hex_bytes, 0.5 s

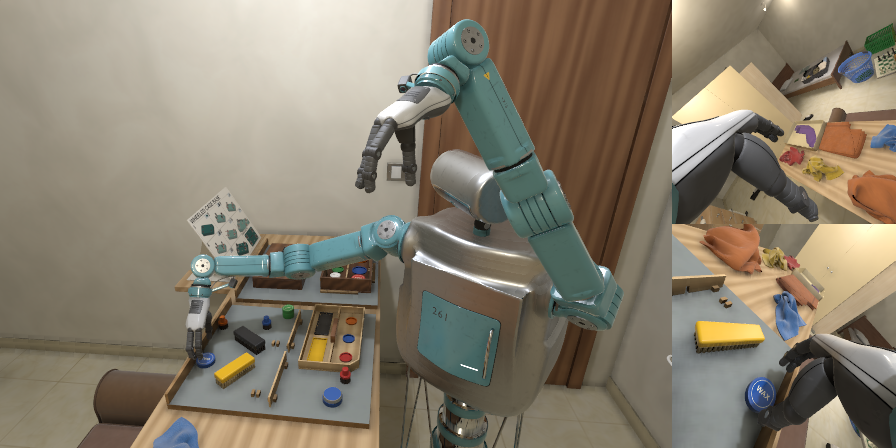R -387 768 937, 0 100 0, -11 0 -99, 69, tips 15 4 125, 24 88 126, 7 89 125. L 76 172 569, -13 98 -14, 66 20 72, 96, tips 15 12 123, 21 -106 124, 4 -106 125. Base. Camera 847, 0 39 92, 100 1 0

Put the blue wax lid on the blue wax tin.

7FD7F9A377F87E77FB6107FA8478018017C18018007A8800800800800800800800000800800800800800800800800800800800800
